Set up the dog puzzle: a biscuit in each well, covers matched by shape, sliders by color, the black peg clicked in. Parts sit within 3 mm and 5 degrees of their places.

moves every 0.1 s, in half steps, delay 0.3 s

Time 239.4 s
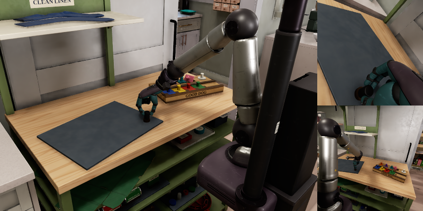C527 R494642517497600500401497513019t515528625i524563625m506563625r491540566l479539559e568537464

Rt503526490i498485495m499487494r500500497l501500498
Rt502524490i498486495r499500497l501501498
Rt502523491i498487495m501488495l501501498
R502496499t502520493i498488496m501490496r500500497l500500498
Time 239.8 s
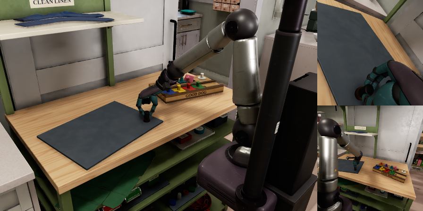C527 R494642517497600500401497513015t515532624i524563625m505562625r491540563l479539556e568537464

R502482499l500500498
R504460501t501519493i498489496r500501497l500500498
R510430507501506502500m499490496l500501498
R521408521501512502500t501519494i498490497m499491496
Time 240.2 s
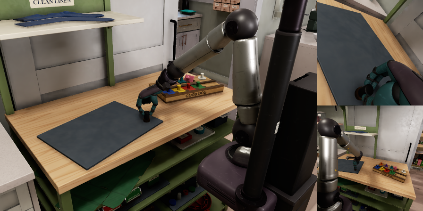C527 R494642517497600500401497513016t515531624i524563625m506562625r490540560l479540554e568537464

R543406546500522500500t502520493i498489497m500490496r500501499l500501499
R565418573500530500500t502522492i498488496m500489495r500501499l500501499
R586444596500536500500
R598468609500540500500
